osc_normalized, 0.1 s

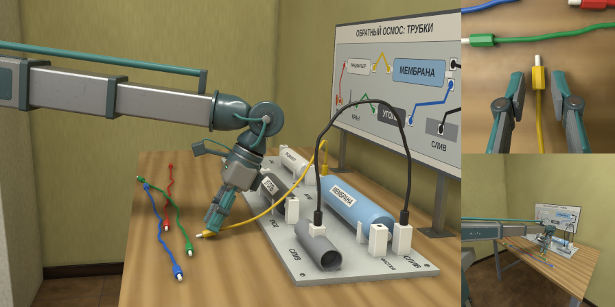R 351 -595 876, -31 33 -89, 72 69 0, 27. Base. Camera -339 -1092 1209, 81 54 -22, 55 -83 1

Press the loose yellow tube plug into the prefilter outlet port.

[0.000, -0.001, -0.009, 0.000, 0.000, 0.000, 0.44, 0.000, 0.000, 0.000]
